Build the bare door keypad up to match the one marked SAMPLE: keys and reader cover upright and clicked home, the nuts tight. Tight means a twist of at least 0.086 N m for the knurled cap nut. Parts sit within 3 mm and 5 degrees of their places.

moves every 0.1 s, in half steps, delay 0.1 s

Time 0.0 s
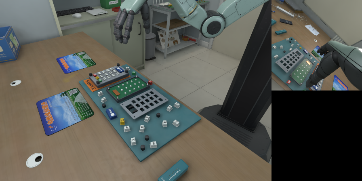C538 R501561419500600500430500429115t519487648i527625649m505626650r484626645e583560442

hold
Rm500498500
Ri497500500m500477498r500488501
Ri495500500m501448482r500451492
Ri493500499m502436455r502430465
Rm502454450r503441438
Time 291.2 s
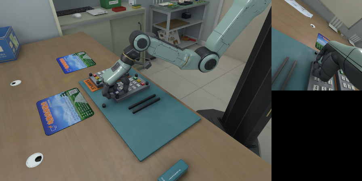C538 R478621393500600501412500453004t522539629i524573631m508552589r487548579e581596428

R498500499498428499500
R500500500498426499500
R498498499498424499500
R498498499498424499500
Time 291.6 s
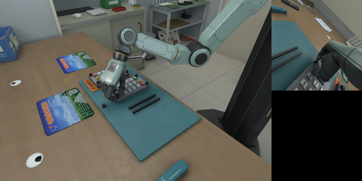C538 R477621393500600501450501413004t522539629i524573631m508552590r487548579e571590432

R498498499498424499500
R499498497498424499500
R501498498500426500500
R501498498501432498500
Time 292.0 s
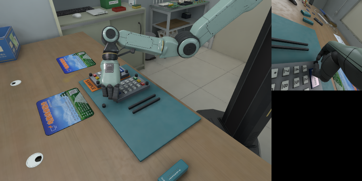C538 R477621392499600500506500400004t522539629i524573631m508552590r487548579e557578432

R501498498501438498500
R501498498504448500500
R501498498505460503500
R501498498502478501500
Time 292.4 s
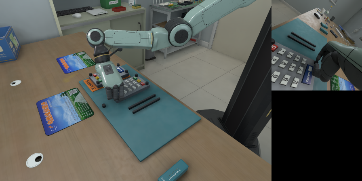C538 R477621392499600502548502413004t522539629i524573631m508552590r487548579e544563428

hold
hold
hold
R500500500500504500500t500503500i500496500
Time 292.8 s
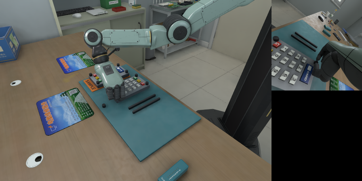C538 R477621392498600502554502416004t522539629i524573631m508552590r487548579e542559427

R500500500500510500500t500505500i501494500
R499500502498530499500
R499500502497550498500t500499500i500499499
R499502502497560498500t501501498i501497497m500500499r500500499
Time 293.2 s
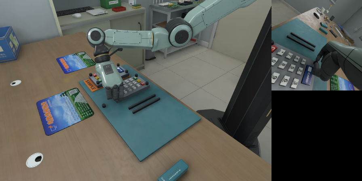C538 R477621392499600502539502408000t522542629i524570632m508552590r487548579e545563428

R499502502497564501500t501503498i500496497m500500496r500500497
R501502503499570502500i501496498r500500496
R501502503500576500500t501504498m500500496
R501502503500576500500t501505498i501495498m500500496r500500497
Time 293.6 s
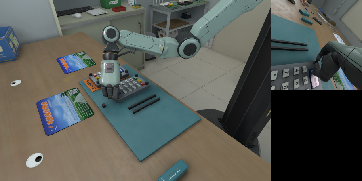C538 R477621392500600501489501401000t522541628i525569630m508552586r487548576e557579432

R501502503499576502500m500500496r500500497
R501502503499576502500t502506497i501494497m500500496r500500497
R502502501500576500500t501507497i501493497m500500496r500501497
R502502501500574500500m500500496r500501497
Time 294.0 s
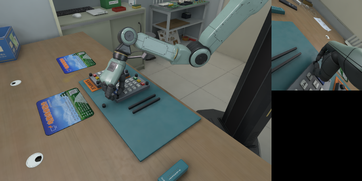C538 R477621393500600500436500423000t522541629i525569630m508552581r487548573e571591432

R502502501500570500500
R502502501502568501500m500501497r500501497
R502502501502568501500
R502502501502570501500
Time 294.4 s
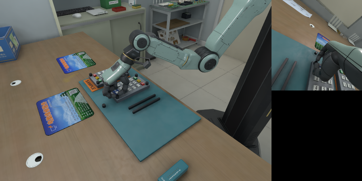C538 R477621393500600500406500467001t522541629i524569631m508553577r487550569e580596428

R503502499502570501500m500501499r500502499
R503502499502570501500
R503502499500570500500
R503502499500572500500
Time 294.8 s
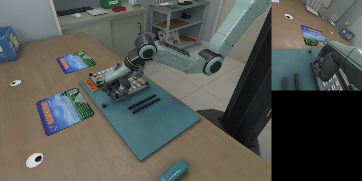C538 R478621393500600499402500520001t521541629i524569631m508554576r487552568e583596422

R501502498503574499500
R501502498503576499500
R501502498501578498500
R501502498501578498500
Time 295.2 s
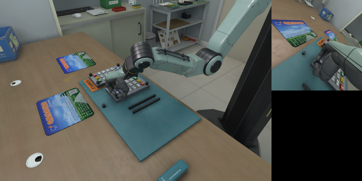C538 R478621393499600499428500570001t521541629i524569631m508554576r487552568e578591414

R501502498501578498500
R499502497503566499500
R499502497503552499500
R499502497501532498500
